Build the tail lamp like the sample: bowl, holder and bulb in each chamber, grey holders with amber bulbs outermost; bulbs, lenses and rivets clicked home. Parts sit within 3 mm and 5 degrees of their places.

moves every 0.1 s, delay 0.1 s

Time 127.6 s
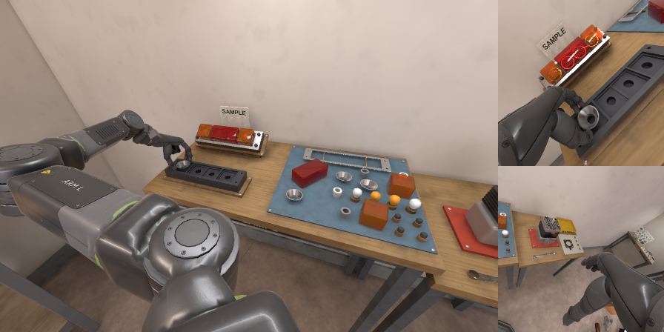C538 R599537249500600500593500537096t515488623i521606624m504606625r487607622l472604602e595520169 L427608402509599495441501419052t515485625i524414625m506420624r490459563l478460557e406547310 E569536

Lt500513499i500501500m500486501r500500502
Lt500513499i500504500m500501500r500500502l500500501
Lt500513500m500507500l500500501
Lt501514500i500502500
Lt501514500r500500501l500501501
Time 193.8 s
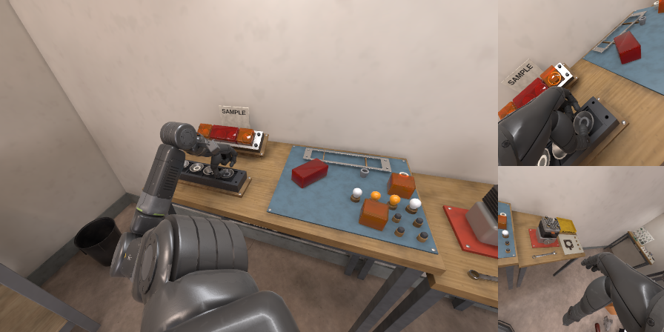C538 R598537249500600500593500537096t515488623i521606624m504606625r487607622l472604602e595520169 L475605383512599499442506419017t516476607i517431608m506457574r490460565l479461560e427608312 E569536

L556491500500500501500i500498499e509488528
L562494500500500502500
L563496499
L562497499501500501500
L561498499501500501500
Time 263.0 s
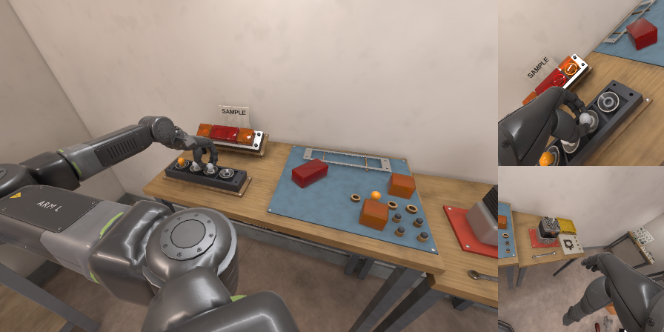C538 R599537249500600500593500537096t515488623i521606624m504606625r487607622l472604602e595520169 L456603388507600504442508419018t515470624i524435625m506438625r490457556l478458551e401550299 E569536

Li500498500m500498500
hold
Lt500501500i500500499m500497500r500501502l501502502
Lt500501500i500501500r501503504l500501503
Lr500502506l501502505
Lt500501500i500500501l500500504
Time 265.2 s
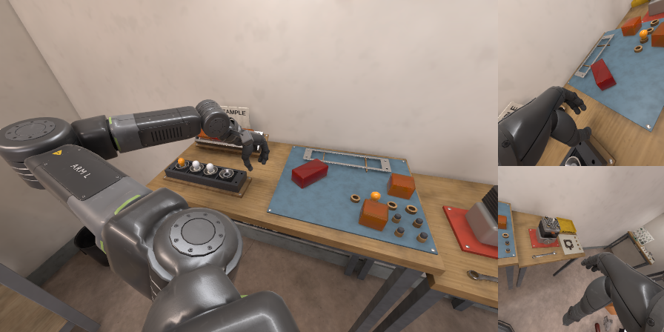C538 R598537249500600500593500537096t515488623i521606624m504606625r487607622l472604602e595520169 L503596375505600503423505436033t515477624i524429626m506429625r490460566l478461559e415542324 E569536

L556500483500510501500
L555500484500509501500
L556501484500509501500
L555501484500509500500
L556502483500510500500
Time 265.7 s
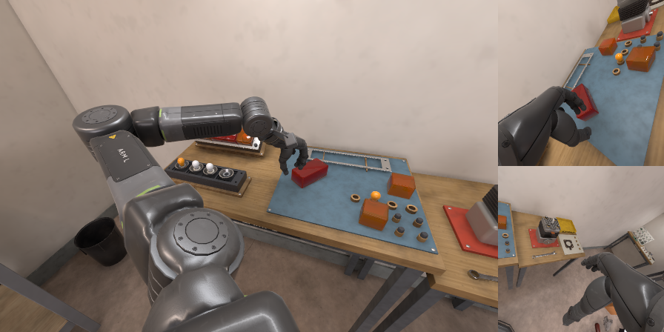C538 R598537249500600500593500537096t515488623i521606624m504606625r487607622l472604602e594520169 L530597367503600501414503449033t515477624i524429626m506429625r490460566l478461559e433547344 E569536

L555502484500510501500
L554502483500510501500
L554502483500509501500
L554503483500509501500
L555504484501509500500e557520513
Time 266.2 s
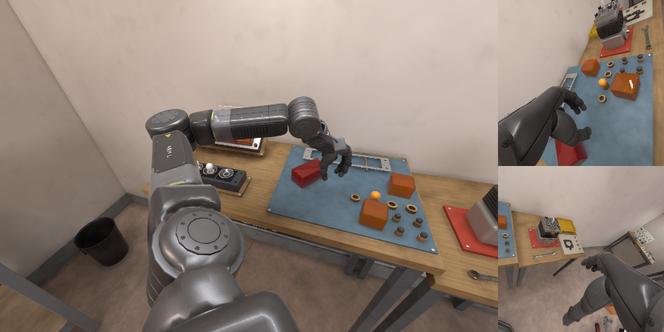C538 R598537249500600500593500537096t515488623i521606624m504606625r487607622l472604602e594520169 L557599360501600500407501464033t515477624i524429626m506429625r490460566l478461559e459558356 E569536

L555505483501509500500e556516509
L549506485500509500500
L540508487500507501500
L526509491500505500500
L512509495
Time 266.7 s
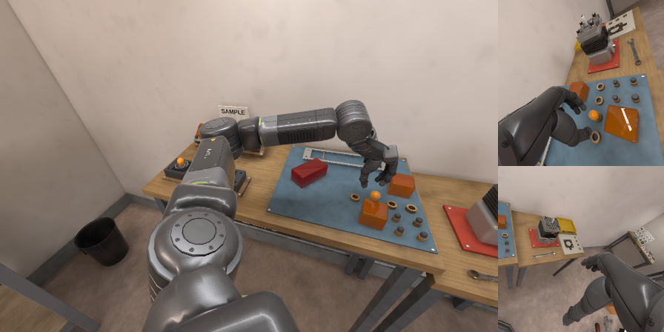C538 R598537249500600500593500537096t515488623i521606624m504606625r487607622l472604602e594520169 L581602353500600500403499478033t515477624i524429626m506429625r490460566l478461559e481565359 E569536

L502507498
hold
hold
hold
hold
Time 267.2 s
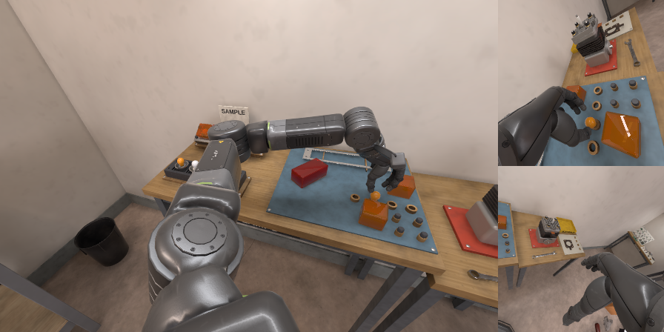C538 R598537249500600500593500537096t515488623i521606624m504606625r487607622l472604602e594520169 L583605352500600500402500479033t515477624i524429626m506429625r490460566l478461559e482565359 E569536

hold
L498499499
L497499498
hold
hold
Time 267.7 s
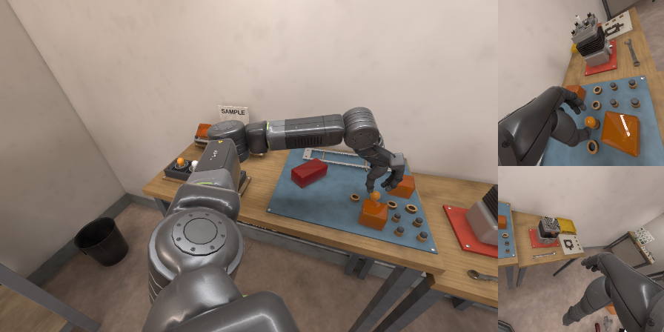C538 R598537249500600500593500537096t515488623i521606624m504606625r487607622l472604602e594520169 L582605352500600500402500479033t515477624i524429626m506429625r490460566l478461559e481565359 E569536

L500498499
hold
L500499499
L499505499
L499511499
L499512500
L500509500
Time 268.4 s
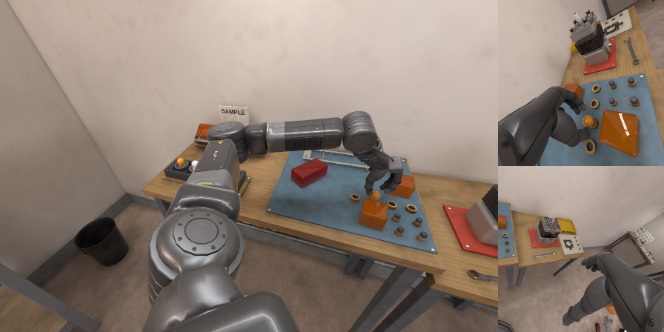C538 R598537249500600500593500537096t515488623i521606624m504606625r487607622l472604602e594520169 L582609353500600500402500479033t515477624i524429626m506429625r490460566l478461559e481566359 E569536

L500505499
L500502498
hold
hold
Lt500497500i500505500m500503500
Lt500495500i500507500m500505500
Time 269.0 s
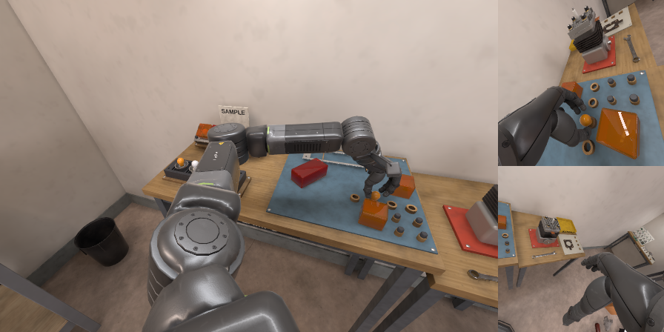C538 R598537249500600500593500537096t515488623i521606624m504606625r487607622l472604602e594520169 L583611353500600500402500479033t515477624i524429626m506429625r490460566l478461559e481567359 E569536

Lt500495500i500507499
Lt500496500i500507499m500505500
Lt500496500i500506500m500505500
Lt500496500m500505500
Lt500501500i500499500m500505500
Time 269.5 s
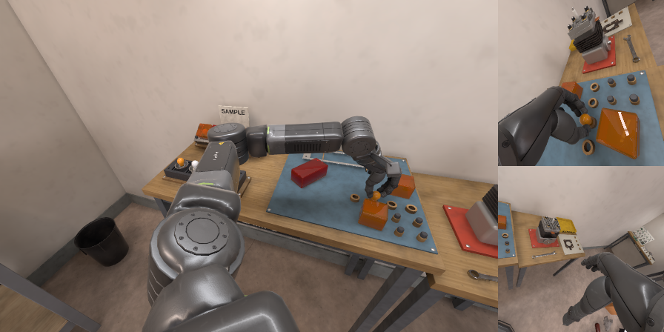C538 R598537249500600500593500537096t515488623i521606624m504606625r487607622l472604602e594520169 L583611353500600500402500479018t515472625i524439626m506437625r490460566l478461559e481567359 E569536

L499499499t500501500m500505500
Lm500505500
Lt500496499i499502499m500500499
Lt501491498i499505499m500501499r500500499l501499499
Lt501490498r500500497l501500497
